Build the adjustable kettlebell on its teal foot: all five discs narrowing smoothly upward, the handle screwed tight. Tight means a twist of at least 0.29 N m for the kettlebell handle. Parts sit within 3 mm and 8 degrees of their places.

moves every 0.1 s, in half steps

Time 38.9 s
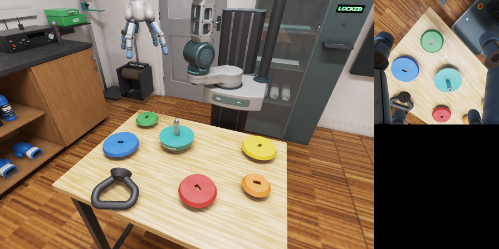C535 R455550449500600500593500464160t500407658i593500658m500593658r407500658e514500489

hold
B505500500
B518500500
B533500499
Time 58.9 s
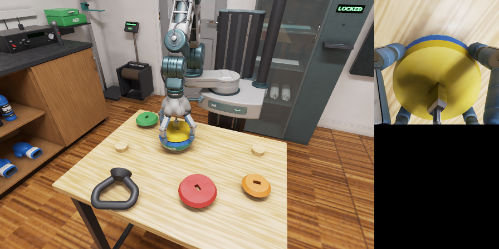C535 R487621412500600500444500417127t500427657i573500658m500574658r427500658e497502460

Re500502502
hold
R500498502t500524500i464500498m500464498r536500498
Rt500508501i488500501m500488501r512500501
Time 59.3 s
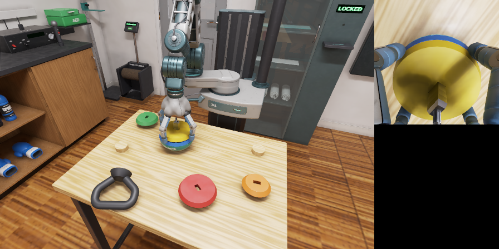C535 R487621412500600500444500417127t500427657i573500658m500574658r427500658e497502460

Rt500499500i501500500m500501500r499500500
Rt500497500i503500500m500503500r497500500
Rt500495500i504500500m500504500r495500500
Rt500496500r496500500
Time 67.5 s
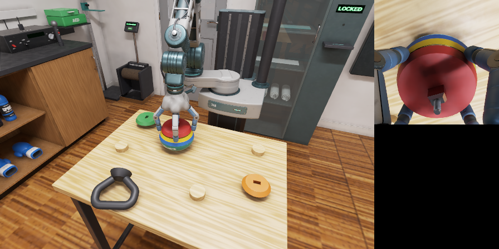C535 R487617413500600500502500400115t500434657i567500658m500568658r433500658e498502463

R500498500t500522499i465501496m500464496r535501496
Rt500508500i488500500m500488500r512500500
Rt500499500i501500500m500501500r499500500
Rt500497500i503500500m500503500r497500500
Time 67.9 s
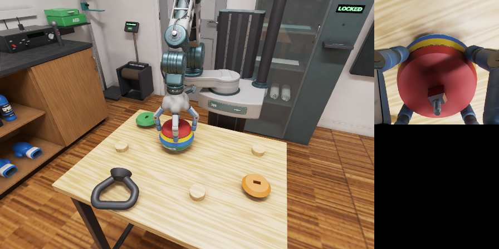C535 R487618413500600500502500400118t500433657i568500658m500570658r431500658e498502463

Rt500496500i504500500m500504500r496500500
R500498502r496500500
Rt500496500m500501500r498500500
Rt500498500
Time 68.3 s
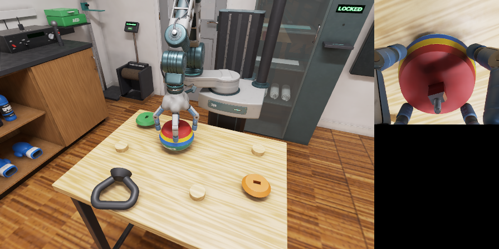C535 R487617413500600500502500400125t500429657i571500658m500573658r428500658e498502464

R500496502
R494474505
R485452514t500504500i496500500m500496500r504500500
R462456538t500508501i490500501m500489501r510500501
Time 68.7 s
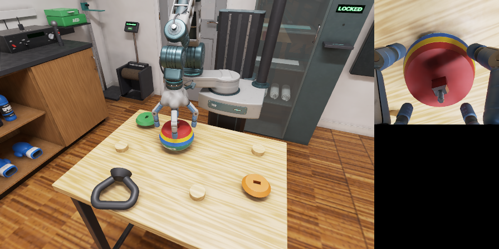C535 R486612414500600500502500400124t500428657i571500658m500572658r428500658e499501468

R438476561t500504500i496500500m500496500r504500500
R423492574t500511500i485500500m500485500r515500500
R422498577t500499499i502500499m500502499r498500499
R421506575t500498500
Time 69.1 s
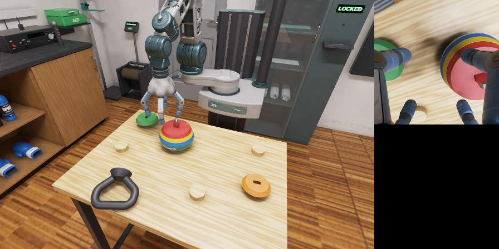C535 R471609429500600499502499400104t500438657i560500658m500561658r439500658e498500480

R423516574
R425528572m500504500
R431536568t500499500
R443538554
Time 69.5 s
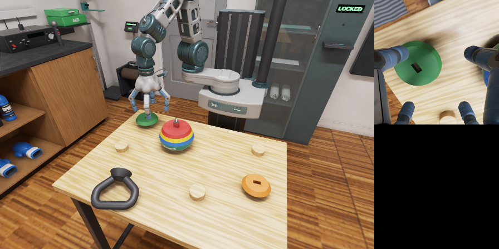C535 R455614444500600500503500400116t500433657i567500657m500567657r433500657e493501483

R456536541
R476522523
hold
hold
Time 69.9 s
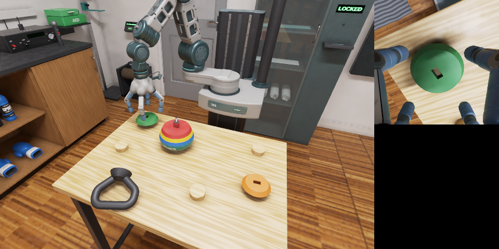C535 R449619450500600500502500400116t500432657i567500657m500568657r432500657e488503482

hold
hold
hold
R500518500e487510495
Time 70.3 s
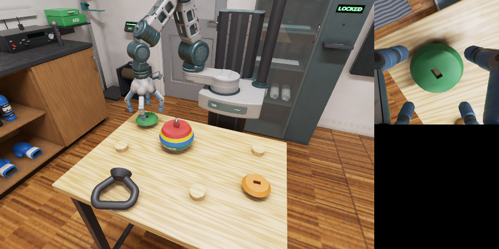C535 R449620450500600500502500400116t500432657i567500657m500568657r432500657e488503482

R500538500
R500548500
R500544498
R500536500
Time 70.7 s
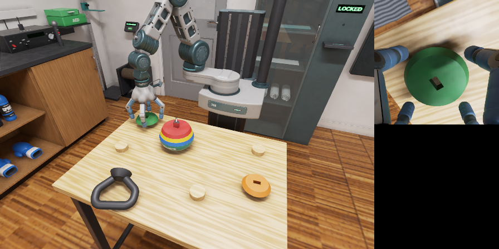C535 R449629449500600500502500400116t500432657i567500657m500568657r432500657e483506478

R500526502
R500514500
hold
hold
Rt500506500i493500500m500494500r506500500
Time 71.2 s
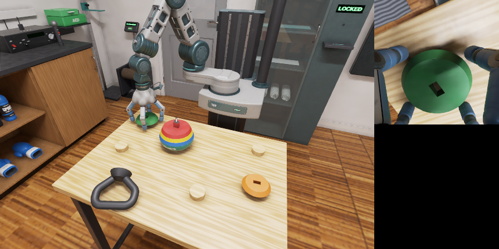C535 R449632450500600500502500400116t500432657i567500657m500568657r432500657e481507476

Rt500512500i487500500m500488500r513500500
Rt500512500m500488500
Rt500501500i499500500m500495500r505500500
Rt500510499i483500499m500484499r516500499
Rt500521497i466500494m500467495r533500495
Rt500531494i453500488m500455489r545500489
hold
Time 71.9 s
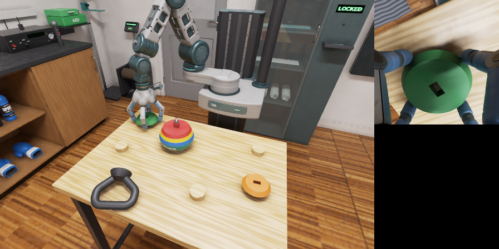C535 R449632450500600500502500400102t500440657i560500658m500561658r440500658e481507476

hold
hold
R502482500502496500500
R502464498502488500500
R505448493500480500500
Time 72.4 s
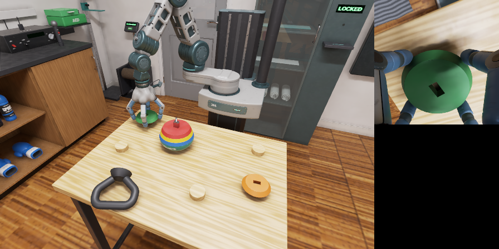C535 R450628449500600500508500400102t500440657i560500658m500561658r440500658e483506478

R511438489500472500500
R520436480500466500500
R527440473500464500500
R531446471500464500500
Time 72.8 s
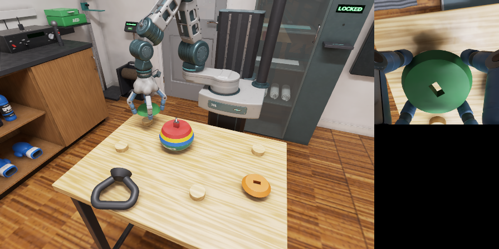C535 R454615445499600500533500406102t500440657i560500658m500561658r440500658e491502483

R533450468500462498500
R536452464500462498500
R538456462500464500500
R540458460500464500500
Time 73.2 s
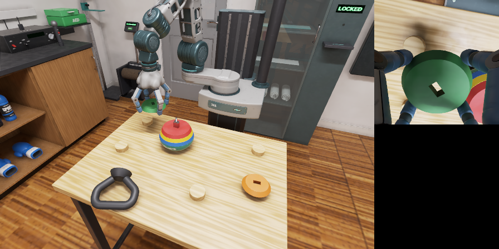C535 R462606437500600500558500418102t500440657i560500658m500561658r440500658e497500485

R542462459500464500500
R542464459500464500500
R544468459500464500500
R546474457500464498500
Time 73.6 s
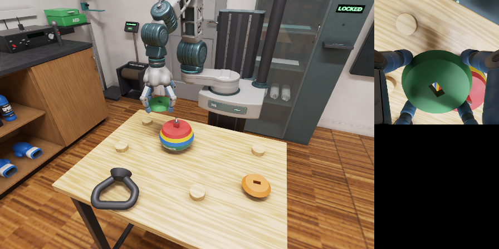C535 R471599428499600500578501437102t500440657i560500658m500561658r440500658e500500485

R547480455500462498500
R547488453500462500500
R547496455500464500500
R544506457500466500500
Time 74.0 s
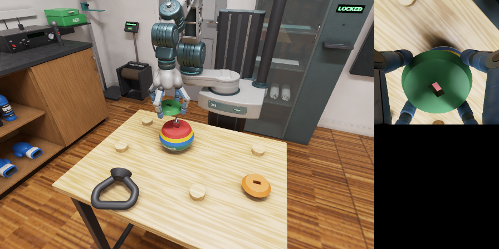C535 R481598418500600500592501461102t500440657i560500658m500561658r440500658e500500480

R540512462500468498500
R533516470500474498500
R524512477498480500500
R511506489
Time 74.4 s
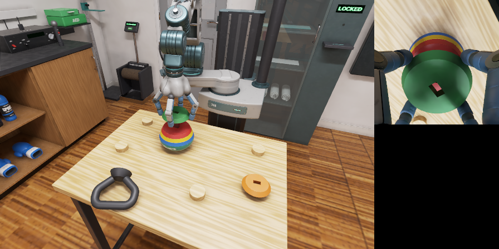C535 R487602412500600500598500478102t500440657i560500658m500561658r440500658e500500474

R504498498
R500496502500500500500
hold
hold
R498508500
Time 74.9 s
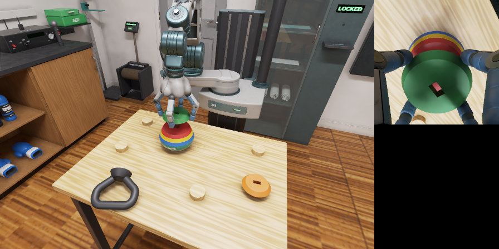C535 R488602412500600500598500478102t500440657i560500658m500561658r440500658e500500473

R498520500
R498524500
R500520500
R500516502
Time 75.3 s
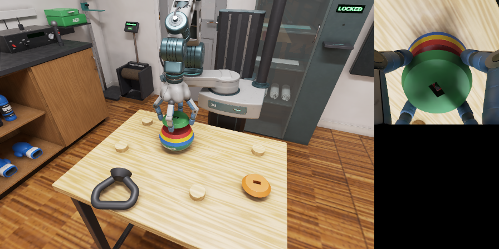C535 R487608412500600500598500478102t500440657i560500658m500561658r440500658e499501470

R500514502m501456488r544500488
R500518500
R500522500
R500514500
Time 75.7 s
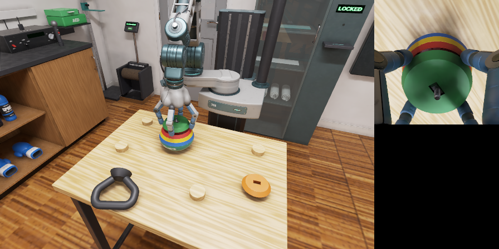C535 R487613412500600500598500478102t500440657i560500658m500561658r440500658e498501466

hold
hold
R500500500t500522497i465500493m501466493r534500493
Rt500507499i488500499m500488499r512500499
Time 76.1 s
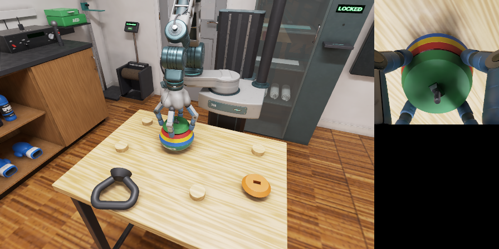C535 R487614412500600500598500478102t500440657i560500658m500561658r440500658e498501466

Rt500499500i501500500m500501500r499500500
Rt500497500i503500500m500503500r497500500
Rt500496500i504500500m500504500r496500500
hold
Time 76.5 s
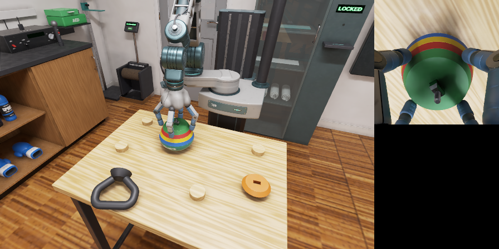C535 R487614412500600500598500478107t500437657i563500658m500563658r437500658e498501466

Ri502500500m500502500
hold
R502496500
R508474495t500500501
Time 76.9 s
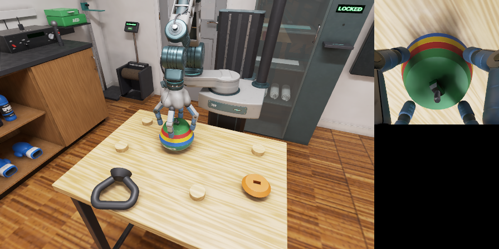C535 R487613412500600500598500478111t500435657i565500658m500565658r435500658e498501466

R517452486t500506501i495500500m500495500r505500500
R543458465
R569476444
R581490431t500503500i495500500m500495500r505500500
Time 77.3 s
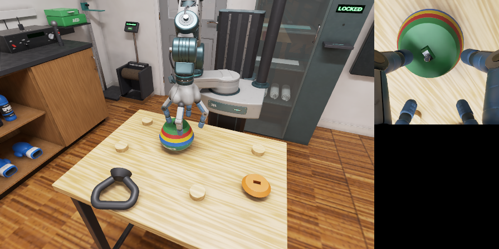C535 R498605403499600500598501478101t500440658i561500658m500561658r439500658e501501465

R585494431t500510499i484500499m500484499r516500499e518510440
R585498431t500500499i499500500m500499500r501500500e521514435
R585502431t500498500e527514431
R585506429e531518428
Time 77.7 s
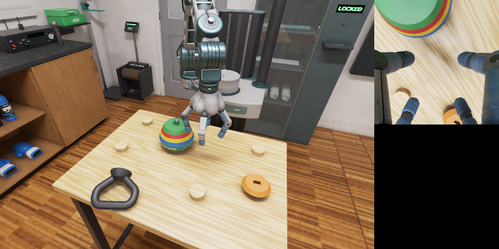C535 R516605388499600501598501478096t500442657i557500658m500557658r443500658e506503451

R583510431
R581516433
R583522433
R583526433
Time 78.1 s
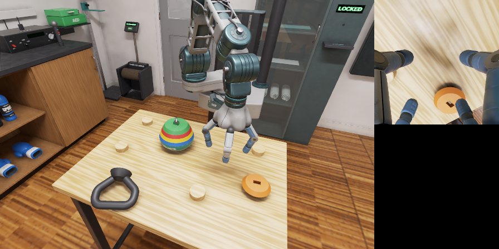C535 R534609374499600501598501478099t500441658i559500658m500559658r441500658e514507435

R580530435
R576534436
R574536438
R565532447
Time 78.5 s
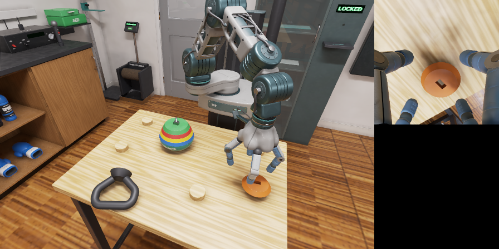C535 R551616360499600501598501478099t500441658i559500658m500559658r441500658e525515419

R550526459
R528516477
hold
hold
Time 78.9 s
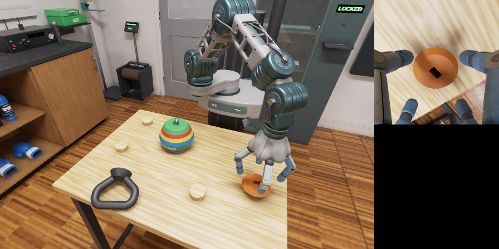C535 R556619356500600500598500478099t500441658i559500658m500559658r441500658e530518413

hold
hold
hold
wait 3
R498520500
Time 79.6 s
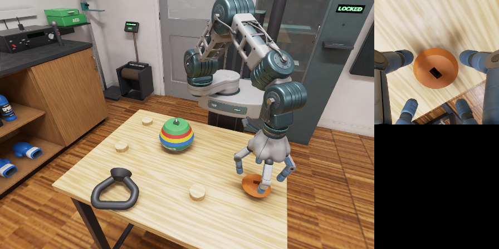C535 R556619356500600500598500478099t500441658i559500658m500559658r441500658e530518413

R498540500
R498548498
R500544498
R500536500
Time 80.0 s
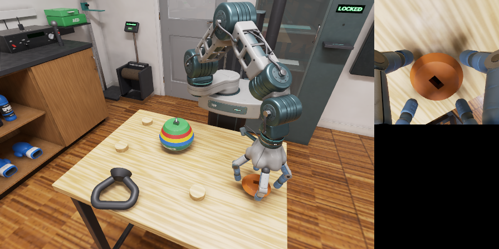C535 R555628356500600500598500478099t500441658i559500658m500559658r441500658e531522410

R500526500
R500514500
hold
hold
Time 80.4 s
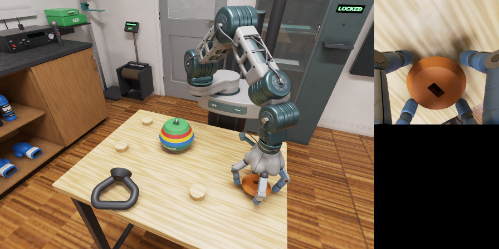C535 R555632356500600500598500478099t500441658i559500658m500559658r441500658e532523408

Rt500506500i494500500m500494500r506500500
Rt500512500i488500500m500488500r512500500
Rt500512500i488500500m500488500r512500500
Rt500503500i498500500m500498500r502500500
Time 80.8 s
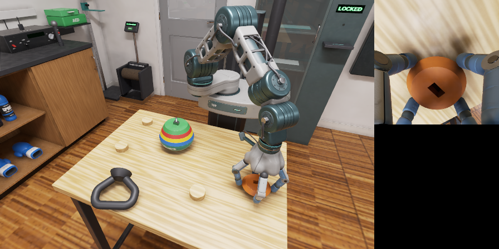C535 R555632356500600500598500478087t500447658i553500658m500554658r446500658e532523408

Rt500509498i485500497m500485497r516500497
Rt500520494i469500491m500468491r532500491
Rt500529491i458500484m500457484r544500484
Ri459500485m500458485r543500485
Rt500527492
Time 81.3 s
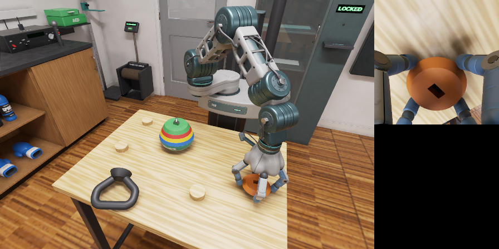C535 R555632356500600500598500478083t500449657i550500657m500552657r448500657e532524408

Ri460500486
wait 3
R500494500
hold
R500494500
hold
hold
